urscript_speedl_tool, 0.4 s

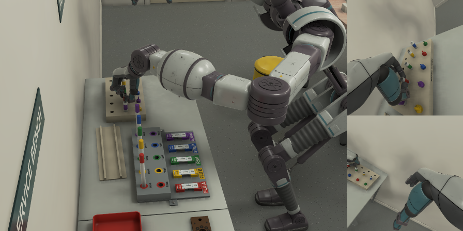R -81 731 1902, 0 100 0, -99 0 -11, 119, tips 21 -14 152, 30 130 154, 6 130 155. L -176 969 1516, -14 99 -7, 68 5 -73, 3, tips 24 -40 133, 27 -71 135, 9 -54 92. Camera 1014, 1 57 82, 100 -1 0

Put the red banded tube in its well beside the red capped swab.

speedl(in_tool([0.000, 0.000, 0.000, 0.00, 0.00, 0.00]), a=5) # right
rq_move(0) # right
set_thumb([0.000, 0.000, 0.000]) # right
set_index([0.000, 0.000, 0.000]) # right
set_middle([0.000, 0.000, 0.000]) # right
speedl(in_tool([-0.005, -0.001, -0.029, 0.00, 0.00, 0.00]), a=5) # left
rq_move(255) # left
set_thumb([0.002, -0.002, 0.000]) # left
set_index([0.003, 0.002, 0.001]) # left
set_middle([0.000, 0.002, -0.012]) # left
